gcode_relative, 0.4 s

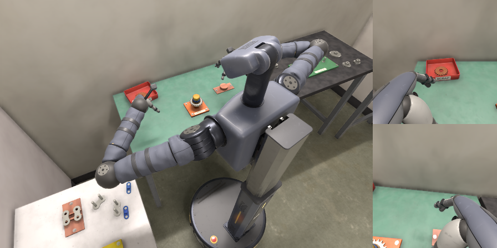R 478 -256 200, 20 46 -87, 90 -44 -2, 96, tips 15 -12 123, 24 105 125, 6 106 125, -10 41 66, -22 39 59. L 508 196 180, 10 -52 -85, -98 -18 0, 96, tips 15 12 123, 24 -106 124, 6 -106 126, -10 -40 66, -21 -39 59. Base. Camera -281 502 1031, 52 -35 -78, -58 -81 -3

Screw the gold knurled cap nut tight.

M2
